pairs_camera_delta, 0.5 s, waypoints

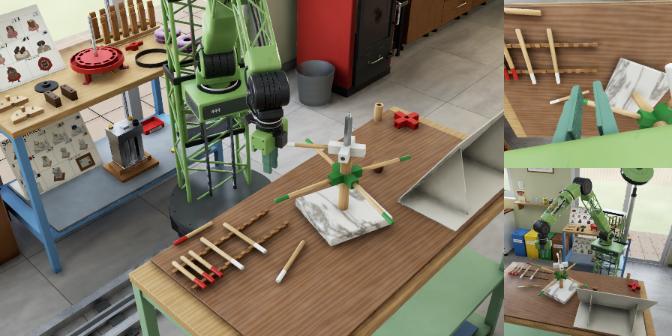R 49 7 1629, 4 81 59, 53 -51 68, 18. Base. Camera 1972, -4 -81 -58

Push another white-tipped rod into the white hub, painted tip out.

position x=-81 y=+150 z=+34 rotation rx=+0.2 ry=+11.2 rz=+7.9 | base forward=+0 left=+0 turn_left=+0.0
